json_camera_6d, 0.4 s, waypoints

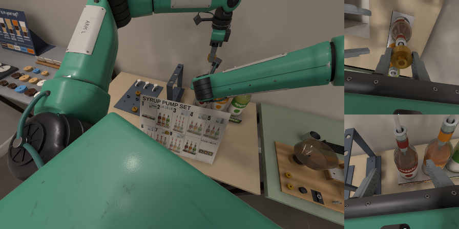R 160 -143 592, 26 -28 93, 95 26 -18, 90. L 185 -269 575, 1 58 81, 27 -78 56, 36. Base. Head 35 54. Camera 691, 0 -58 -82
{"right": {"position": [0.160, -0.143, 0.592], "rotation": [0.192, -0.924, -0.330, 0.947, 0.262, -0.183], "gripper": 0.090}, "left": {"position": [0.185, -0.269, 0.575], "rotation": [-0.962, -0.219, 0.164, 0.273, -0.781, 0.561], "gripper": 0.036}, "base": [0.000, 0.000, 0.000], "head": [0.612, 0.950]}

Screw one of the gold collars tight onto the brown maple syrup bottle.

{"right": {"position": [0.160, -0.143, 0.592], "rotation": [0.192, -0.924, -0.330, 0.947, 0.262, -0.183], "gripper": 0.090}, "left": {"position": [0.193, -0.260, 0.583], "rotation": [-0.962, -0.219, 0.165, 0.274, -0.782, 0.560], "gripper": 0.027}, "base": [0.000, 0.000, 0.000], "head": [0.612, 0.949]}
